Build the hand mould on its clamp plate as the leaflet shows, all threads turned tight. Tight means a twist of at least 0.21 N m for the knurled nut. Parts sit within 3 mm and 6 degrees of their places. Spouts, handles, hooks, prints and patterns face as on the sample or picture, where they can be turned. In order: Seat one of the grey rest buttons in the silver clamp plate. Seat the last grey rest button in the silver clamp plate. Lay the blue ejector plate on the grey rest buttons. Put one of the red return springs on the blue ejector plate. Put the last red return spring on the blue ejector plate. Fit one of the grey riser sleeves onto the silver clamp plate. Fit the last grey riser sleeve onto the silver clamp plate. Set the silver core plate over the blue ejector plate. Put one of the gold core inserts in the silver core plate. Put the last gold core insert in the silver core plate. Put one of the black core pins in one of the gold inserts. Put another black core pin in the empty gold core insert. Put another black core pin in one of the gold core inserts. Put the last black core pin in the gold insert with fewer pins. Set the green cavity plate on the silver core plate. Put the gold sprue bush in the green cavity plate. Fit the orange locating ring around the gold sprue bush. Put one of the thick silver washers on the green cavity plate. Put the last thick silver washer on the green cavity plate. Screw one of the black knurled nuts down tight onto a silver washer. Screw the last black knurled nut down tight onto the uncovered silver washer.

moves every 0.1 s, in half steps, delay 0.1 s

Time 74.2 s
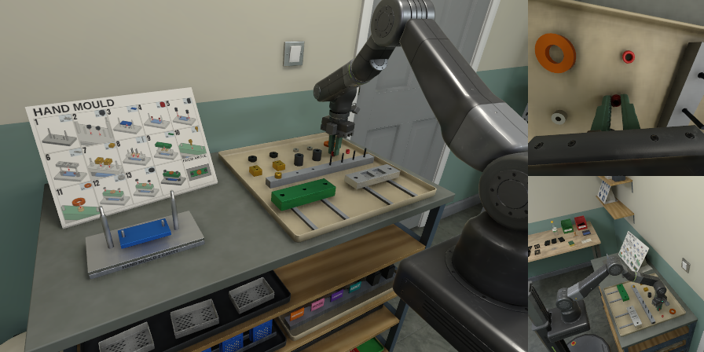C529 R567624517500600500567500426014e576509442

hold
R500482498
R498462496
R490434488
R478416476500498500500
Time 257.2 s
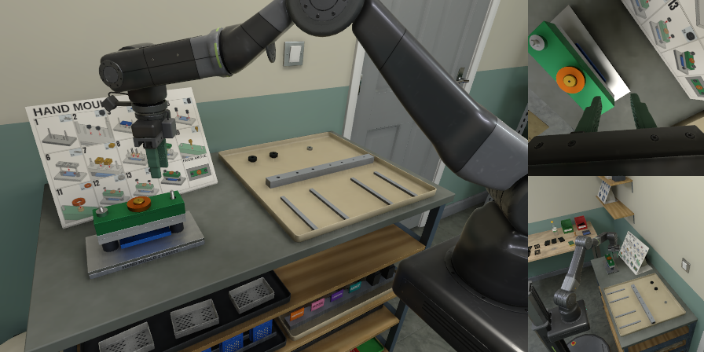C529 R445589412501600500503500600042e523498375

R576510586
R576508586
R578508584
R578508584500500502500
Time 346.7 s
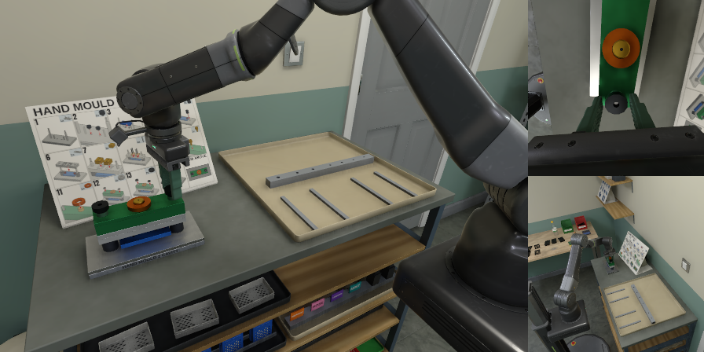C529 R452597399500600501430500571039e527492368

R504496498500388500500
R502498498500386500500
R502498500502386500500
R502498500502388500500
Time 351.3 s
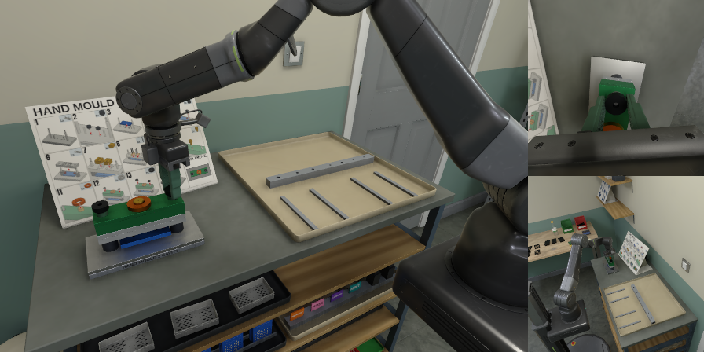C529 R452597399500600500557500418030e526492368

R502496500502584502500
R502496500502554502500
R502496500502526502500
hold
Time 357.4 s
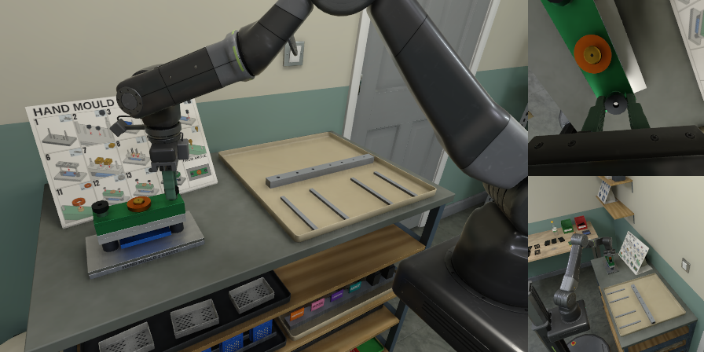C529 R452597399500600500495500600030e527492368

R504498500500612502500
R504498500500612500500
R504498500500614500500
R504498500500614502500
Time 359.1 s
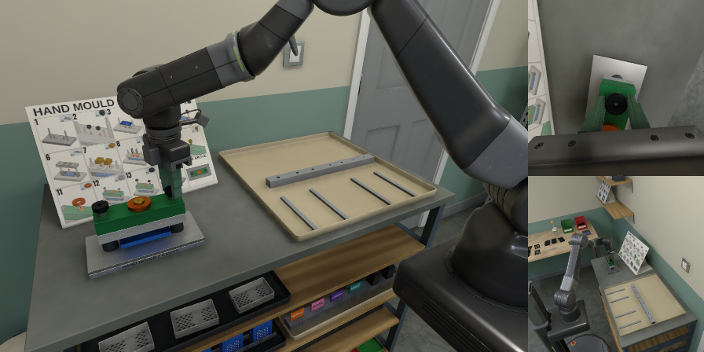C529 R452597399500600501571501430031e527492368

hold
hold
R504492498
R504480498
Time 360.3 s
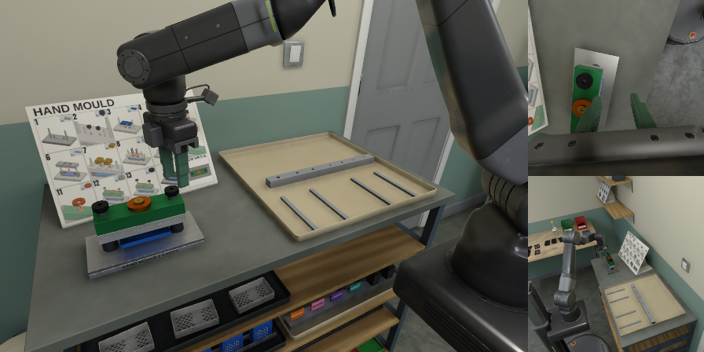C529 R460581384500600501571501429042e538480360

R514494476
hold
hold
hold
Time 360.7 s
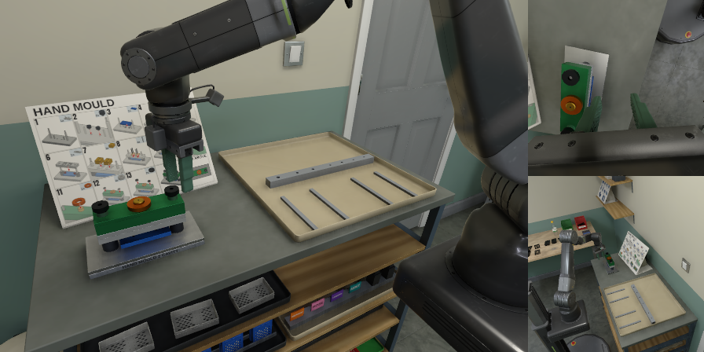C529 R462580379500600501571501429042e541477357

hold
hold
hold
hold
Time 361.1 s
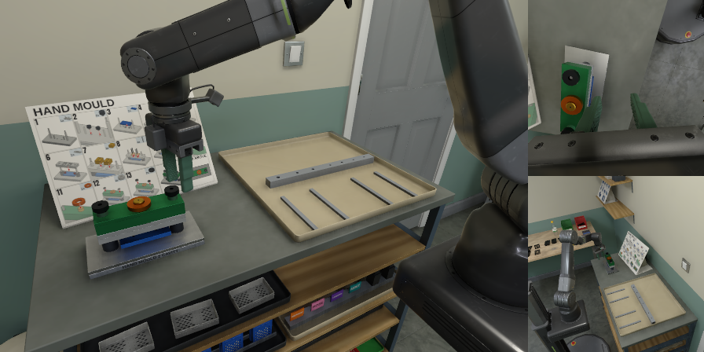C529 R462580379500600501571501429042e541477357

hold
hold
hold
hold
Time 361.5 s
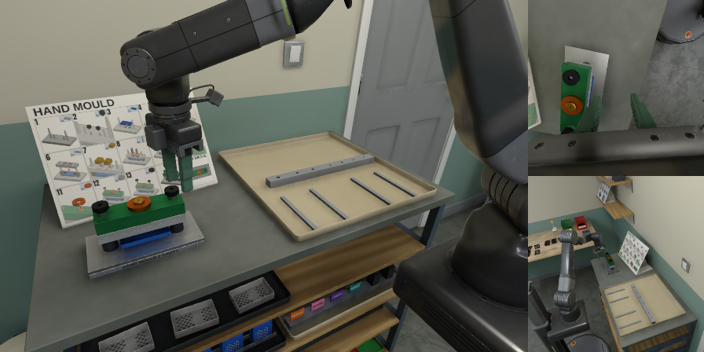C529 R462580379500600501571501429042e541477358

done
